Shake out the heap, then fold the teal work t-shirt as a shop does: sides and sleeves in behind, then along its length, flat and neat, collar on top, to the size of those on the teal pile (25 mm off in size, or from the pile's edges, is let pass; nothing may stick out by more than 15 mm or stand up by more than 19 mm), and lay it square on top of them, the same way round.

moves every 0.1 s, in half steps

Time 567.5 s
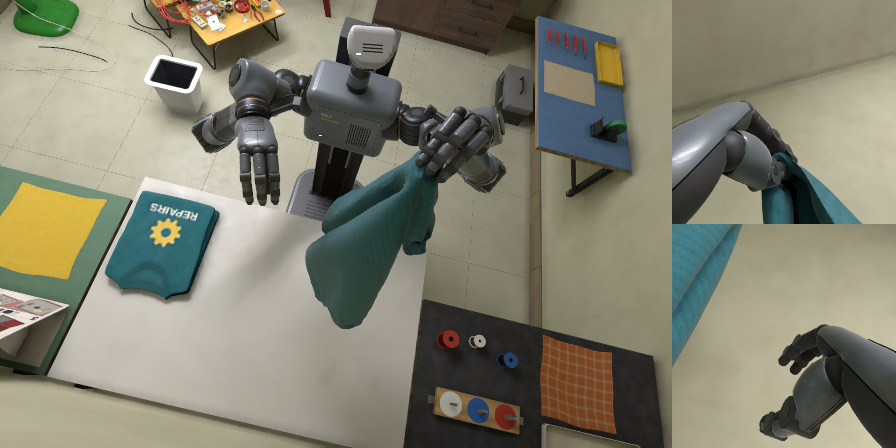C567 R491655326510564424508423437063t517507624i527586624m506586624r484586621e446722403 L547608317433508426506600506000t512459623i524452624m506445627r487453621e628703375

hold
hold
hold
hold
hold
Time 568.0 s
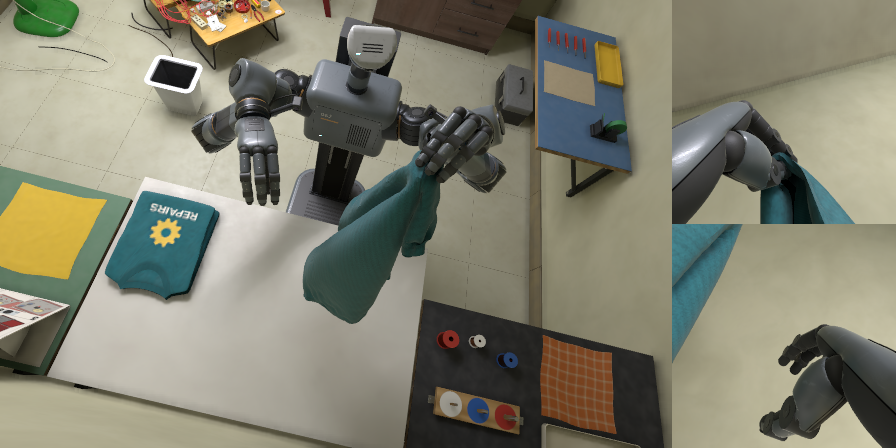C567 R491655326510564424508423437063t517507624i527586624m506586624r484586621e446722403 L547608317433508426506600506000t512459623i524452624m506445627r487453621e628703375

R488506511500496500500
R475514521500492500500
R462520531500488500500
R452524537502484499500
R449528541502482499500
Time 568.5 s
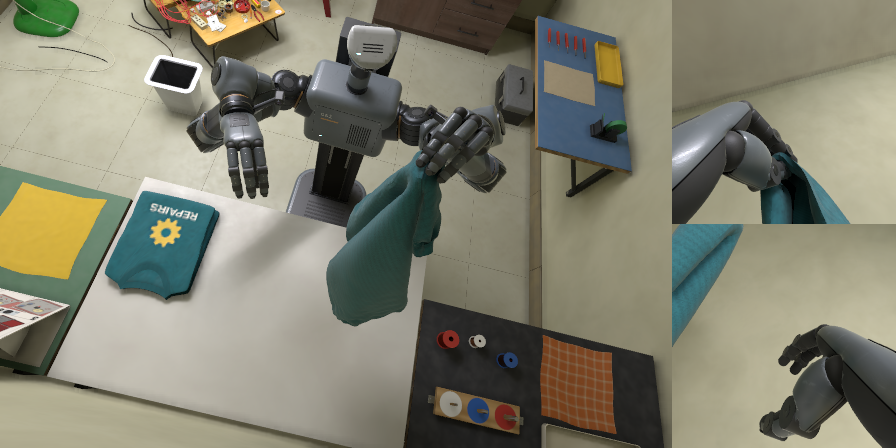C567 R485659331516564425513423437063t517507624i527586624m506586624r484586621e440729408 L547608317433508426505600506000t512459623i524452624m506445627r487453621e628703375

R451528540501482502500
R451528540501484502500
R455526538500484500500
R464520530500486500500
R475514521503492501500
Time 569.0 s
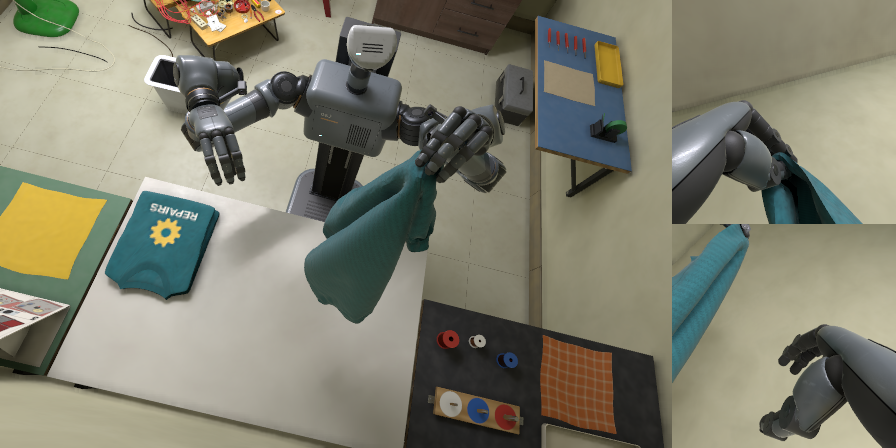C567 R472667343528564428523423441063t517507624i527586624m506586624r484586621e433739415 L547608317433508426506600506000t512459623i524452624m506445627r487453621e628703375

R487506510503496501500
hold
R503500501
hold
hold
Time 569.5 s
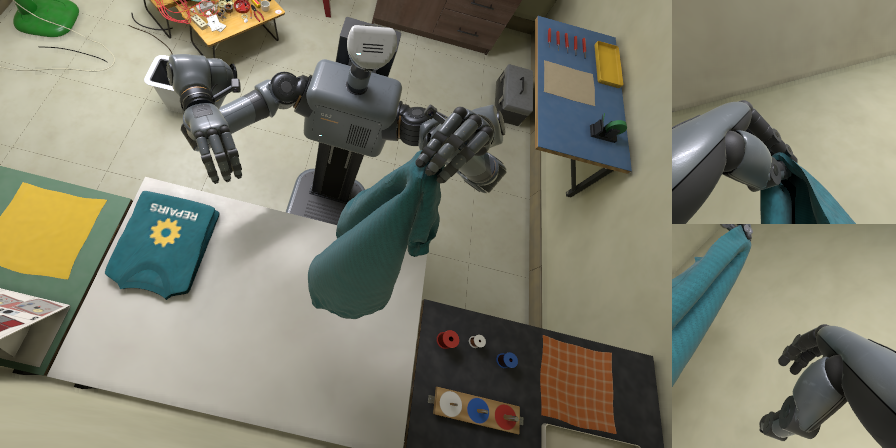C567 R470668344529565430525424440063t517507624i527586624m506586624r484586621e433740416 L547608317433508426505600506000t512459623i524452624m506445627r487453621e628703375

hold
hold
hold
hold
hold
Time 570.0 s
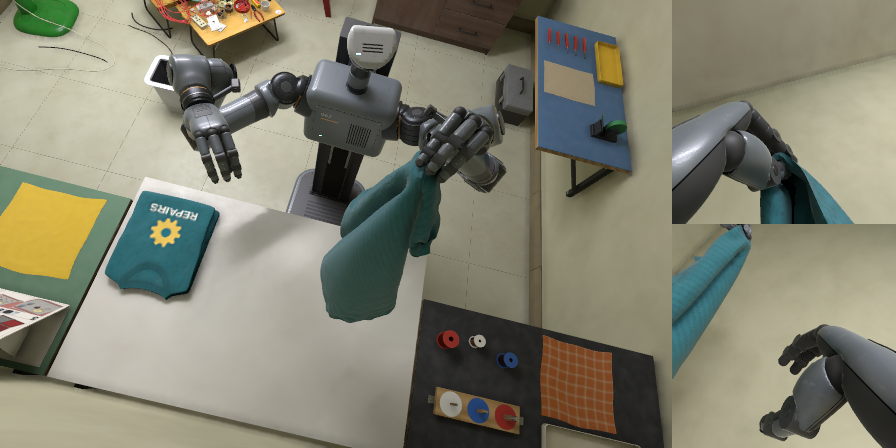C567 R470668344529565430525424440063t517507624i527586624m506586624r484586621e433740416 L547608317433508426506600506000t512459623i524452624m506445627r487453621e628703375

hold
hold
R504520502500498500500
R510542501500496500500
R514562501501494502500
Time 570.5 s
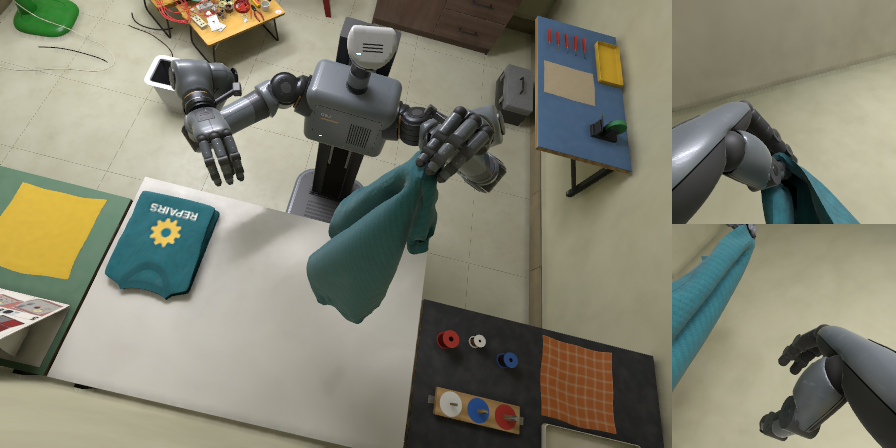C567 R471672344530565430525424441063t517507624i527586624m506586624r484586621e433744417 L547608317433508426506600506000t512459623i524452624m506445627r487453621e628703375

R518576503503492501500
R521582504503490501500
R521582504501490502500
R521584504503490501500
R521584504503490501500
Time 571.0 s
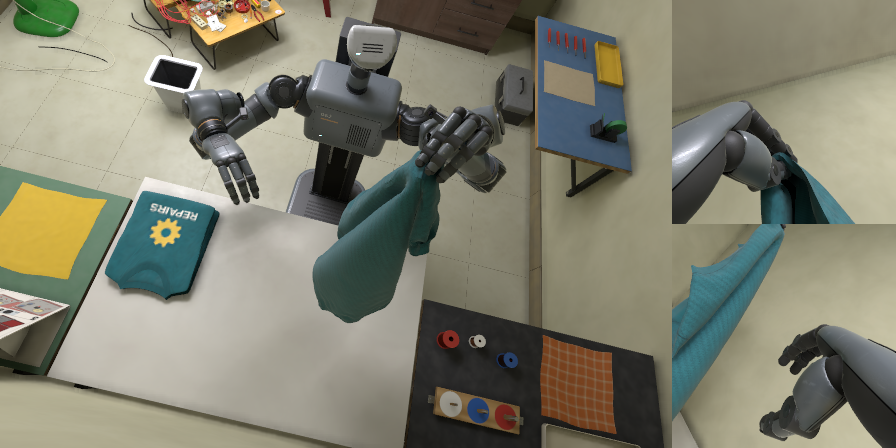C567 R476692345535566433531425442063t517507624i527586624m506586624r484586621e434763422 L547608317433508426506600506000t512459623i524452624m506445627r487453621e628703375

R523582503504490502500
R523582503504490502500
R521584504503490501500
R521584504503492501500
R521582504503492501500
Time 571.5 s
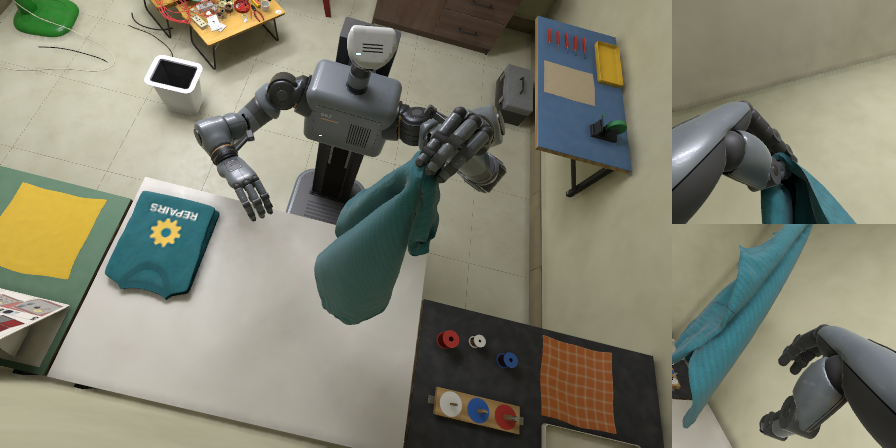C567 R483718346540568438537426443063t517507624i527586624m506586624r484586621e438780432 L547608317433508426506600506000t512459623i524452624m506445627r487453621e628703375

R521582504501490502500
R521582504502490503500
R521582504504492502500
R521582504503492501500
R523584503503490501500e531538542
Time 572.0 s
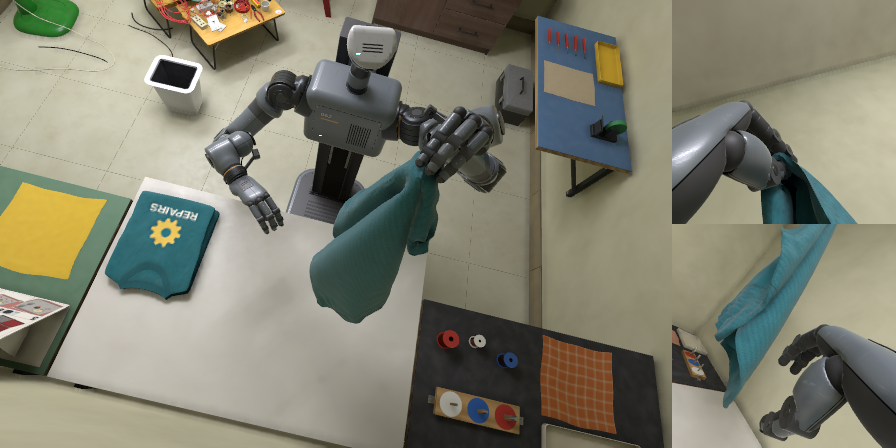C567 R489741348544569443543428445063t517507624i527586624m506586624r484586621e444792444 L547608317433508426506600506000t512459623i524452624m506445627r487453621e628703375

R521582504503490501500e530534540
R520580502501492502500
R515564503501494502500
R511542503503494501500
R505522501
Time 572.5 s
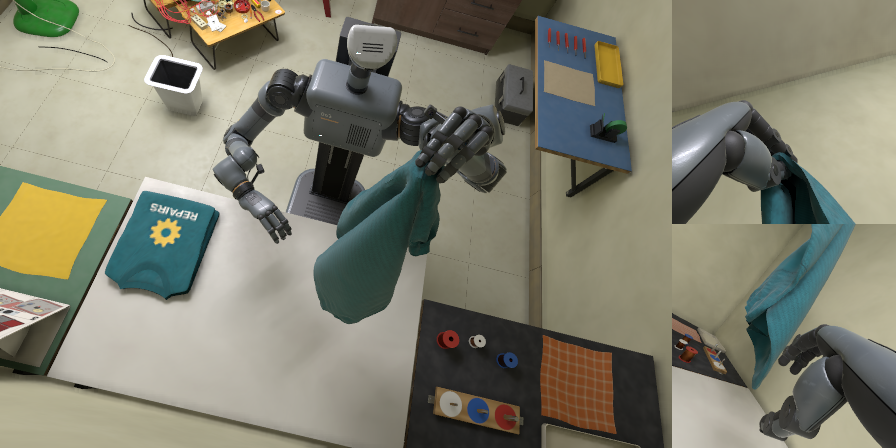C567 R494759349548571448547429448063t517507624i527586624m506586624r484586621e450799453 L547608317433508426506600506000t512459623i524452624m506445627r487453621e628703375

hold
hold
hold
hold
hold
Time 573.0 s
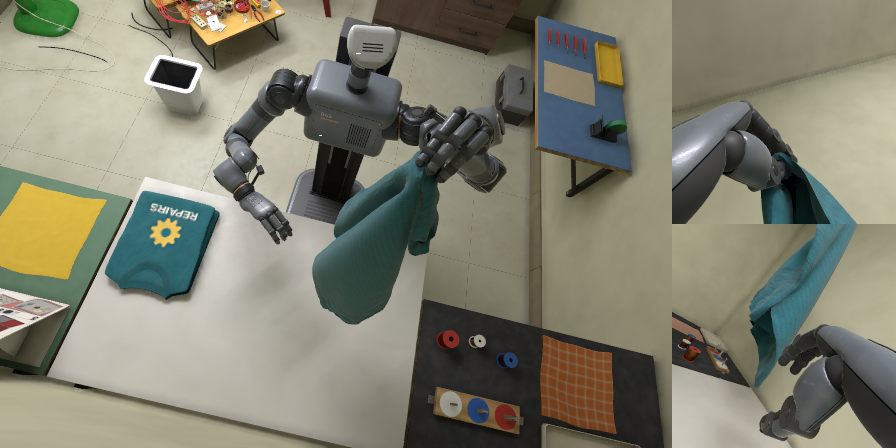C567 R494760349548571448548429448063t517507624i527586624m506586624r484586621e450799454 L547608317433508426505600506000t512459623i524452624m506445627r487453621e628703375

hold
hold
hold
hold
hold
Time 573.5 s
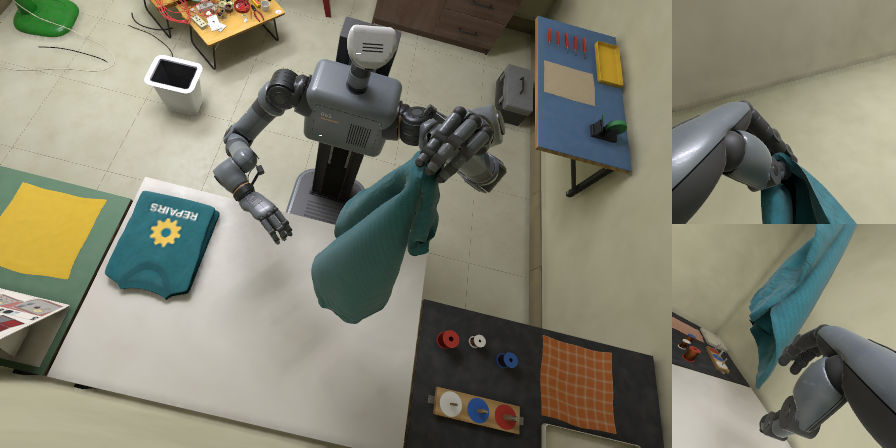C567 R494760349548571448548429448063t517507624i527586624m506586624r484586621e450799454 L547608317433508426506600506000t512459623i524452624m506445627r487453621e628703375

hold
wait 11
R501496502 L500498500
R501488502e500490500 L500488500e501488502
R500476500e501476502 L499474503e501474502
R500462500e500464500 L500460504e501462502
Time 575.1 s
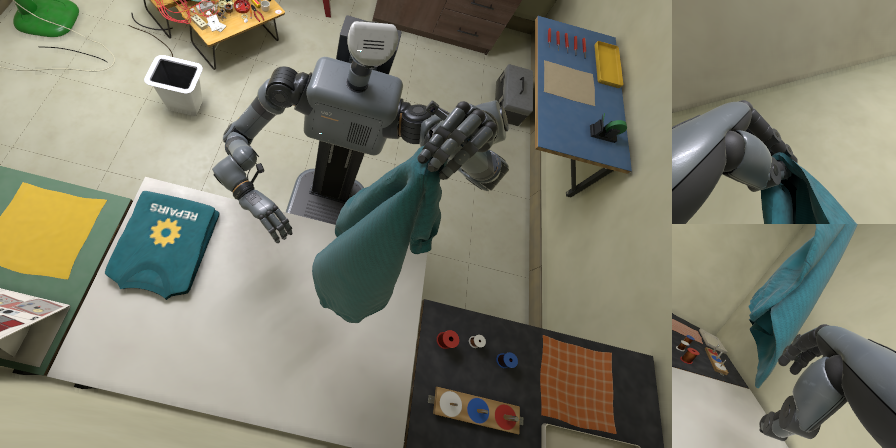C567 R494756348548571448547429447063t517507624i527586624m506586624r484586621e450796453 L547604317433508426505600506000t512459623i524452624m506445627r487453621e628700375

R501452502e498458497 L501452502e497454502
R499448503e497456495 L501448502e496452500
R500454500e499458498 L500454500e498456501
R500458500e500458500 L500458500e500458500
R500460500e501460502 L500458500e500460500
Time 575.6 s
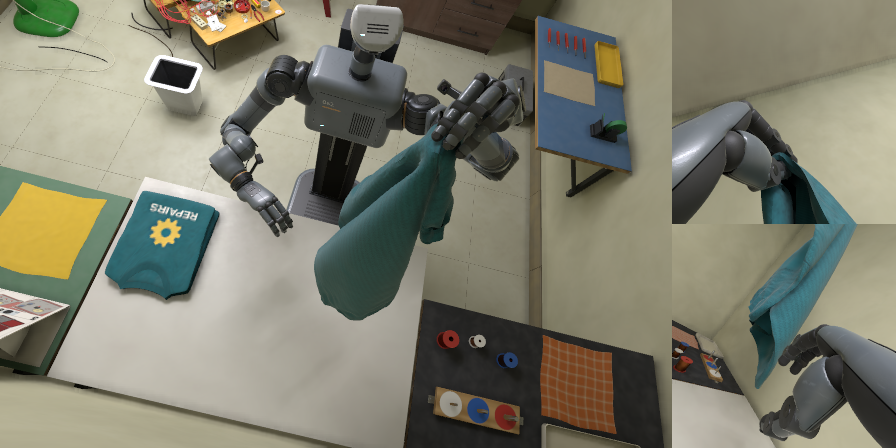C567 R494743349548571448547429447063t517507624i527586624m506586624r484586621e450785452 L547591317433508426506600506000t512459623i524452624m506445627r487453621e627687375

R501460502e501460502 L501460502e500460500
R501460502e500460500 L499460503e500460500
R500462500e501460502 L501460502e500462500
R500460500e501460502 L501460502e500460500
R500458500e500460500 L500458500e500458500
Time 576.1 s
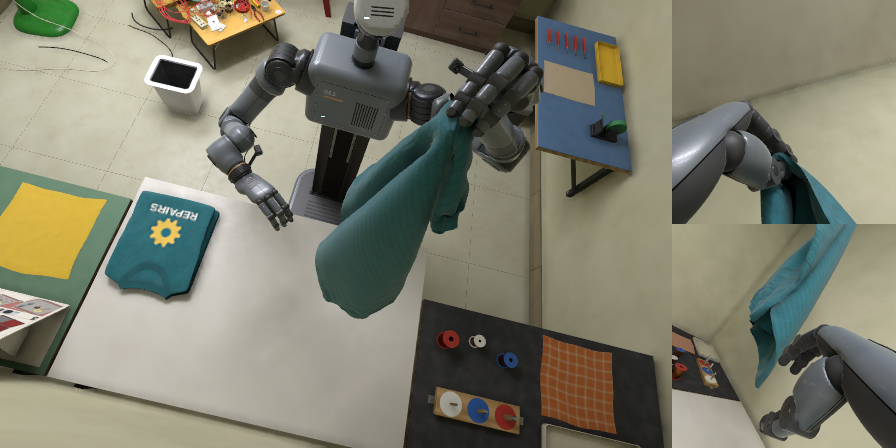C567 R494733349548571448547429447063t517507624i527586624m506586624r484586621e450773453 L547581317433508426506600506000t512459623i524452624m506445627r487453621e627676375

R500462500e501460502 L500462500e502462499
R500474500e505466509 L499474503e506472499
hold
R501498502
hold
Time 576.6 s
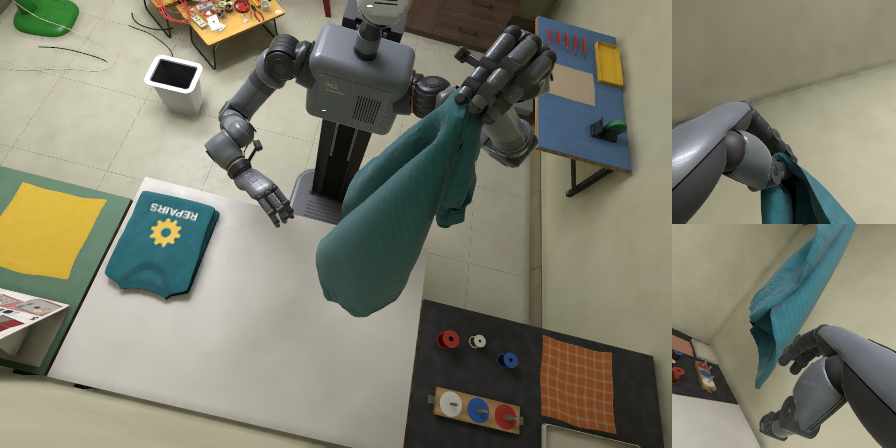C567 R494728349548571448548429448063t517507624i527586624m506586624r484586621e450767454 L547576317433508426506600506000t512459623i524452624m506445627r487453621e628670375

hold
L498496501
hold
L501498502
hold
hold
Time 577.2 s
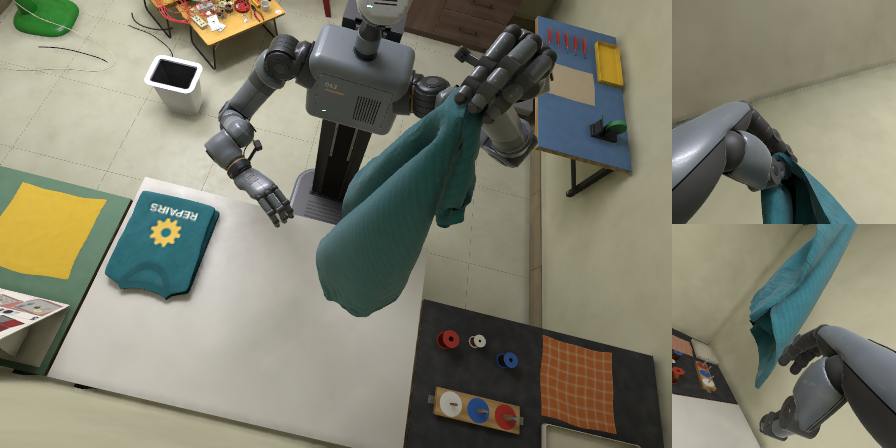C567 R494728349548571448548429448063t517507624i527586624m506586624r484586621e450767453 L547576317433508426506600506000t512459623i524452624m506445627r487453621e628670375

R495502499500498500500 L501504502500506500500
R488502495498496501500 L501508506498512501500
R483506491499494498500 L502514511498518501500
R480508489499492498500 L501518513498522501500
R477508488500490500500 L501520513498526501500
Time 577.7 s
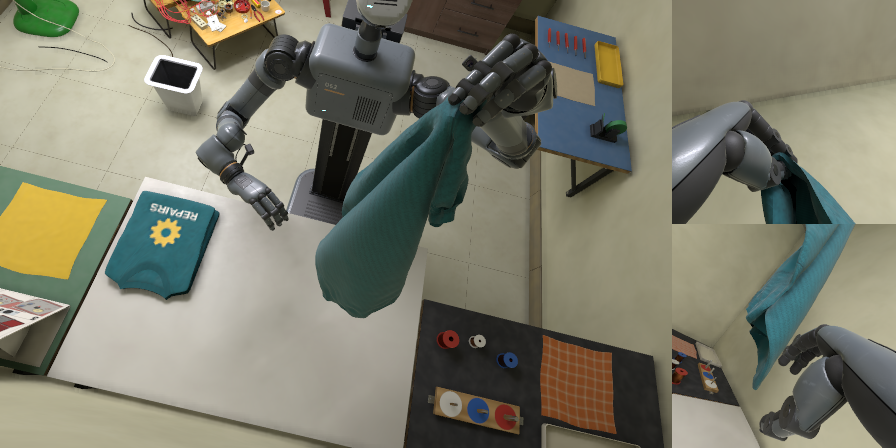C567 R490729347551570450550429451063t517507624i527586624m506586624r484586621e450766452 L547580319422507437505600505000t512459623i524452624m506445627r487453621e632672376

R477508488500490500500 L499522514500528500500
R477510488499492498500 L501520513500526500500
R481508490499492498500 L501518513498524501500
R482506492499492498500 L498514513498520501500e514498513
R484506493498494501500 L499514510501518502500e489532472
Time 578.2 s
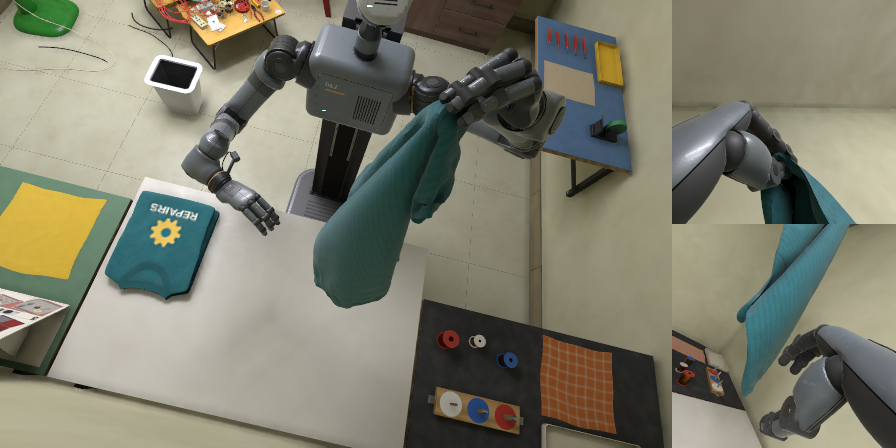C567 R485732344555569454553428455063t517507624i527586624m506586624r484586621e449765449 L547584323411506454505600503000t512459623i524452624m506445627r487453621e639671382

R486506492498494501500 L497518506502518499500e480544461
R484508488499492498500 L500518504500520500500e480542465
R484510488501492497500 L501516509498524501500e473542465
R482508489500492500500 L500518512498526501500
R483506491498490501500 L499518514498526501500
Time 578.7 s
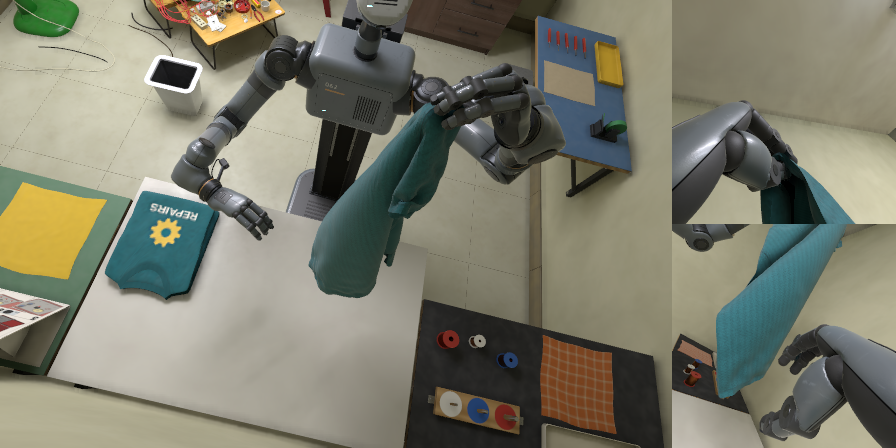C567 R481734341559569458556427460063t517507624i527586624m506586624r484586621e448763445 L546590326403505476505600502000t512459623i524452624m506445627r487453621e633683372

R482508489499490498500 L500516512500526500500
R484510488499490498500 L499514510500528500500
R485510490500490500500 L498514508498528501500
R488506491500492500500 L496516509498526501500
R490508490499492498500 L497514511498526501500
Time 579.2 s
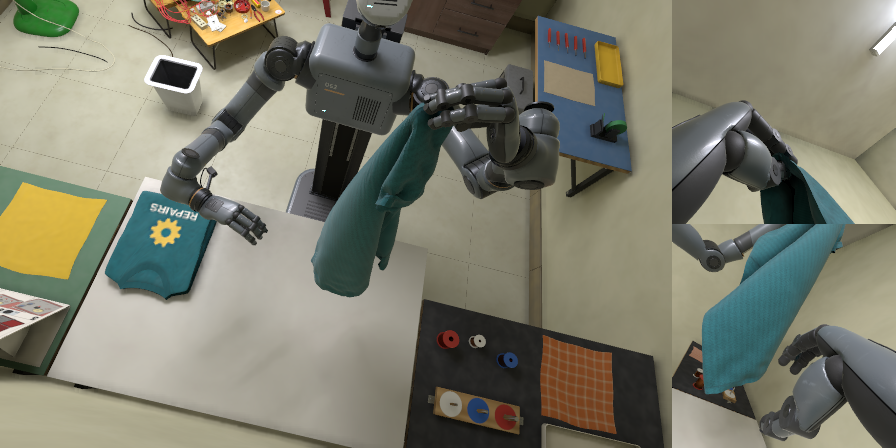C567 R477736338564568463558426466063t517507624i527586624m506586624r484586621e447761439 L546594330400504501504600500000t512459623i524452624m506445627r487453621e622692365

R492508491499490498500 L498510513498526501500
R492508491499492498500 L497510511500526500500
R493506492500494500500 L496510509500526500500
R493508492500494500500 L498510508500526500500
R495508491500494500500 L497510511500528500500e472500495
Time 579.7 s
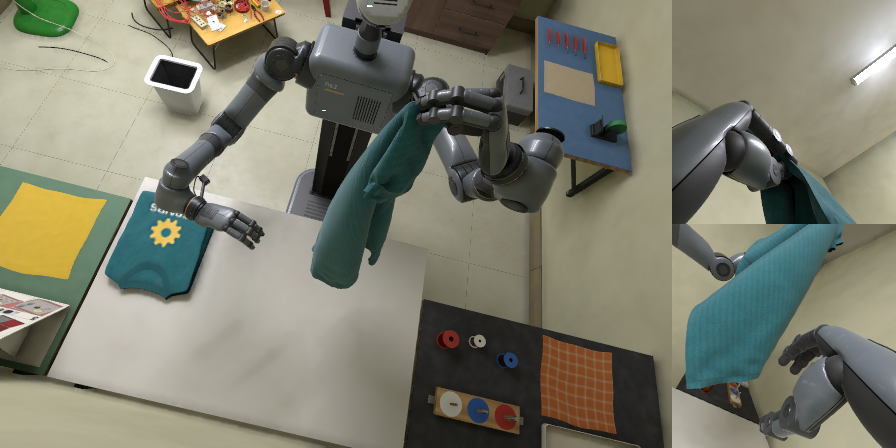C567 R475739336567566467560425471063t517507624i527586624m506586624r484586621e448759435 L545597333403504526503600499000t511459623i524452624m506445627r487453621e613694362

R495508491500494500500 L496510509500528500500e476496498
R495508491499494498500 L498510508500526500500
R495508491499494498500 L496510509500526500500
R495508491500494500500 L494508510500526500500
R495506491500494500500 L496508509500526500500e459496496
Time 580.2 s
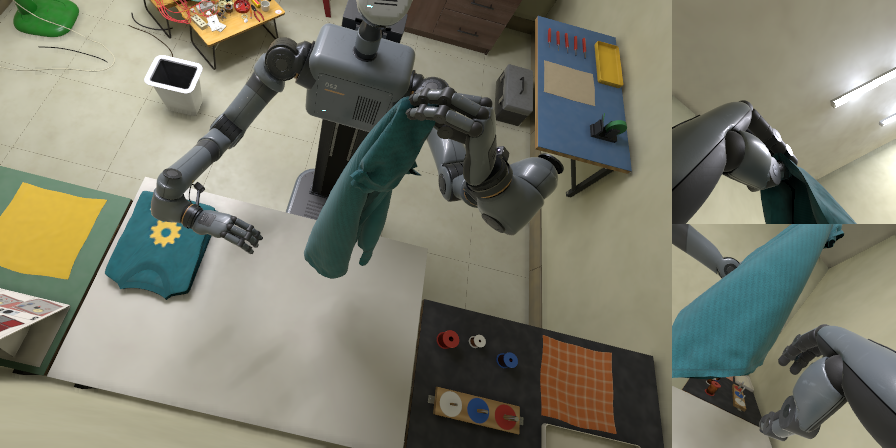C567 R474741333569566471561425475063t517507624i527586624m506586624r484586621e448757430 L544600337413503549503600498000t511459623i524453624m506446627r487453621e605692361

R495508491500494500500 L496508509500526500500e450498497
R495508491500494500500 L493510508500526500500
R496508493500494500500 L494510510498526501500
R496506493499494498500 L496508509498526501500
R498506492499494498500 L496506509500526500500e461486504
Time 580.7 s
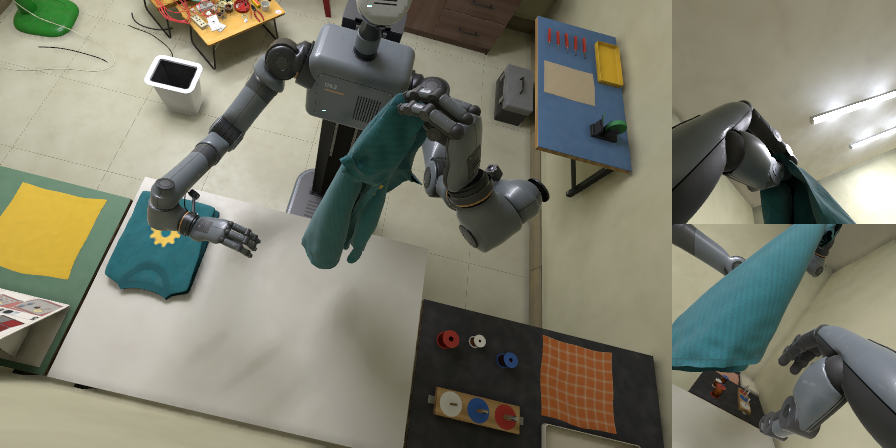C567 R473743331571565475562424478063t517507624i527586624m506586624r484586621e448754426 L544602339426503567502600497000t511459623i523453624m506445627r487453621e595691361

R498508492500494500500 L494506510499526498500e460486507
R496508493500494500500 L492506509499526498500e470482508
R496508493500494500500 L494506510500526500500e473482506
R497506495500494500500 L496506509500528500500e468482512
R499506494500496500500 L496504509500528500500
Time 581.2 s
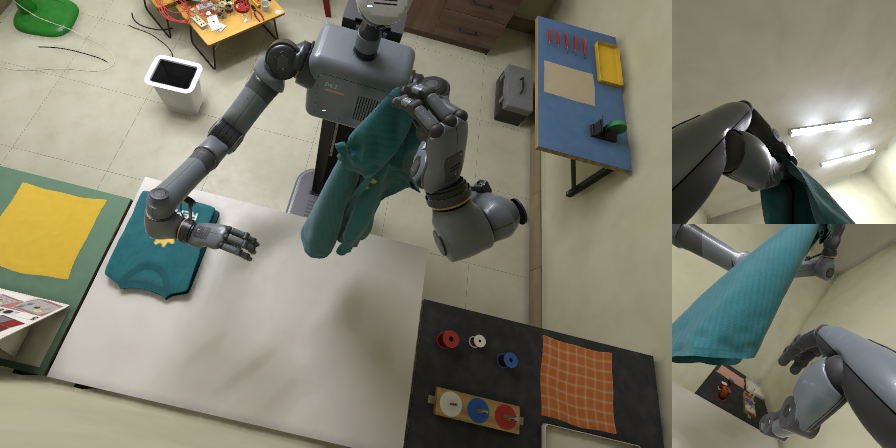C567 R472745329573565479562424482063t517507624i527586624m506586624r484586621e449751421 L543604343447504585502600497000t511459623i523453624m506445627r487453621e585686363

R499506494498494501500 L493504511500526500500
R497506495499494498500 L493504511500526500500
R497508495499494498500 L494504510500526500500
R498506497 L496502509498522501500
R500504496500496500500 L497500506500516500500t512460477
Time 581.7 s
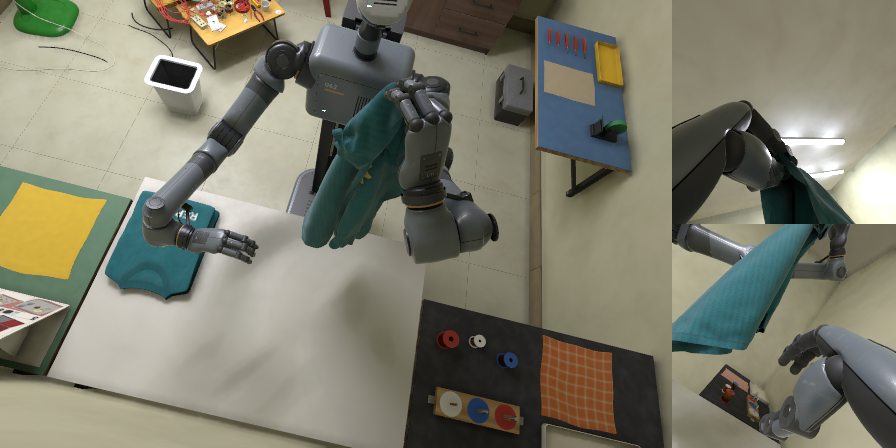C567 R471747328575564482562423486063t517507624i527586624m506586624r484586621e450748418 L542605345467504594501600496000t511459623i523453624m506445627r487453621e580679366

L499500505500510500500
hold
hold
hold
L501498502
